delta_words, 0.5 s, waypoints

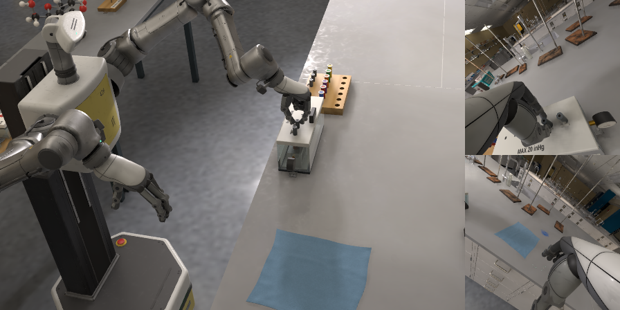R -290 880 973, 0 100 0, 96 0 -29, 104, tips 9 -10 133, 25 112 135, 7 113 135, -11 113 131. L 102 1038 1486, 0 100 0, -100 0 1, 5, tips 16 -36 133, 17 -64 135, 7 -49 68, -11 -47 60. Base. Camera 1184, -6 61 79, 100 9 0

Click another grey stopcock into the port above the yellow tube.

R right 0 L right 3 up 36 away 12 open 7t499506501i499493500m499501511r500503510 B500500500
